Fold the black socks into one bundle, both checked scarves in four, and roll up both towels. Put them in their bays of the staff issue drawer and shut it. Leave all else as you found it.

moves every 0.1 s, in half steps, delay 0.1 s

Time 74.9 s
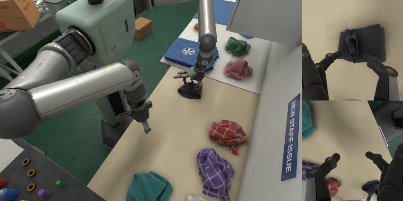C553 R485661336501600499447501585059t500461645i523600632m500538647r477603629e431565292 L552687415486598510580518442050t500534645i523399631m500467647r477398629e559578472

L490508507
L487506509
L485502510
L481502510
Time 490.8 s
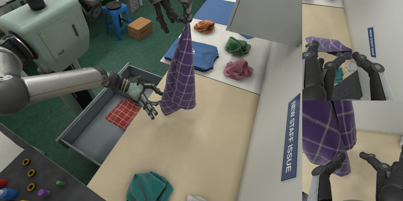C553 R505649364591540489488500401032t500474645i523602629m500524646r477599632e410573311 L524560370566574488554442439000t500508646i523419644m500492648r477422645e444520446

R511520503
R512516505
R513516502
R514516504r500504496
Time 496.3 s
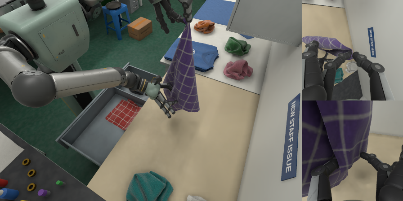C553 R523653369591540490489500401034t500473645i523602629m500525646r477599632e421578320 L524560370566574488554442439000t500508646i523419644m500492648r477422645e443520446

R488494507t500512497i500497503m500483495r500501499
R487494505t500520493i500494505m500472489r500498502
R489494504t500524490i500494505m500468484r500495504
R489496506t500519492i500494505m500478489r500494504
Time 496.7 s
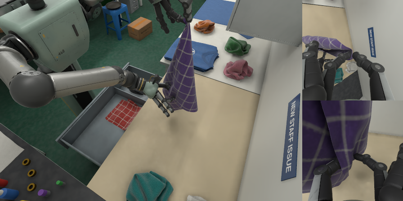C553 R521652370591540490489500401001t500486641i523599632m500505640r477597634e420578320 L524560370566574488554442439000t500508646i523419644m500492648r477422645e443520446

R488496507t500511497i500494505m500489497r500494504
R487496505t500509498i500493505m500491498r500494504
R487496505t500508498i500493505m500492498r500493504
R488496507t500508498i500493504m500494499r500493504
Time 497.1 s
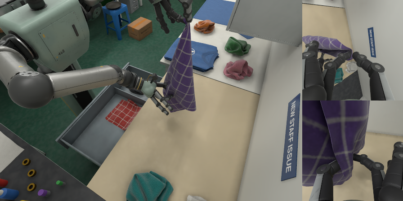C553 R519652371591540490489500401000t500489642i523592638m500504641r477590639e420578319 L524560370566574488554442439000t500508646i523419644m500492648r477422645e443520446

Rt500505499i500494504m500498500r500494503
Rt500503500i500495503m500501502r500494503
Rt500502500i500496502m500502502
Rt500501500i500500499m500503502r500499500
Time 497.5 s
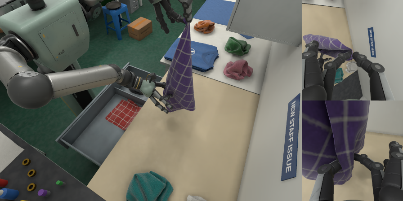C553 R518652371591540490489500401000t500489644i523585642m500505643r477582643e419578319 L524560370566574488554442439000t500508646i523419644m500492648r477422645e443520446

Ri500503498m500503502r500504498
Ri500506496r500508495
Rt500499500i500507496m500502501r500510494
Rt500499501i500508495m500502501r500510494
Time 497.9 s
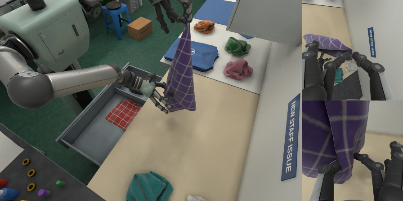C553 R518652371591540490489500401001t500489644i523587640m500508645r477586641e419578319 L524560370566574488554442439000t500508646i523419644m500492648r477422645e443520446

Ri500507495r500509495
Ri500506496m500502501r500507496
Ri500505496r500504497
Ri500504497r500504496
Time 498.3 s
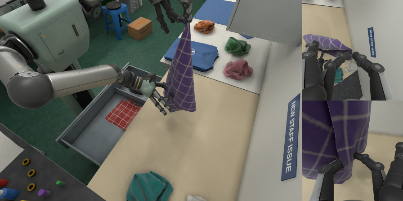C553 R518652371591540490489500401004t500488645i523596635m500510646r477597634e419578319 L524560370566574488554442439000t500508646i523419644m500492648r477422645e443520446

hold
Ri500502498r500505496
hold
Ri500502499
